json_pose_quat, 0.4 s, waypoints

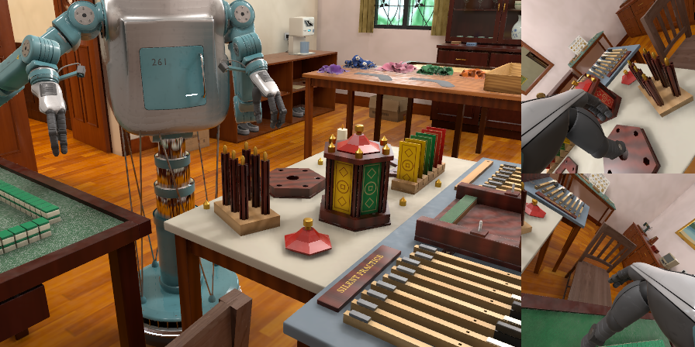R 474 -346 231, 0 0 -100, 100 0 0, 96, tips 15 -12 123, 21 106 124, 4 106 125. L 411 193 213, -1 -1 -100, -95 -30 1, 53, tips 16 -16 125, 21 -81 126, 4 -87 125. Base. Camera 1648 -318 544, -87 35 -34, 37 93 -1
{"right": {"position": [0.474, -0.346, 0.231], "rotation": [0.000, 0.707, 0.707, 0.000], "gripper": 0.096, "thumb": [0.015, -0.012, 0.123], "index": [0.021, 0.106, 0.124], "middle": [0.004, 0.106, 0.125]}, "left": {"position": [0.411, 0.193, 0.213], "rotation": [0.005, 0.807, -0.591, 0.000], "gripper": 0.053, "thumb": [0.016, -0.016, 0.125], "index": [0.021, -0.081, 0.126], "middle": [0.004, -0.087, 0.125]}, "base": [0.000, 0.000, 0.000]}

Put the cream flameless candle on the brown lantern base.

{"right": {"position": [0.474, -0.346, 0.230]}, "left": {"position": [0.394, 0.341, 0.194], "rotation": [0.003, 0.904, -0.428, -0.001], "gripper": 0.062, "thumb": [0.015, -0.009, 0.124], "index": [0.021, -0.085, 0.125], "middle": [0.004, -0.086, 0.125]}}
